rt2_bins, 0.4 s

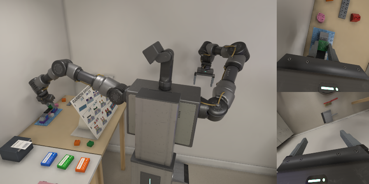R 562 -207 248, 0 0 -100, 0 100 0, 110. L 173 870 71, 40 7 -91, 15 -99 0, 31. Base. Camera -839 -133 833, 85 26 -45, 30 -95 1

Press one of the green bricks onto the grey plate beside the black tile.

0 128 128 128 128 128 128 0 127 128 133 129 127 128 255 128 128 128
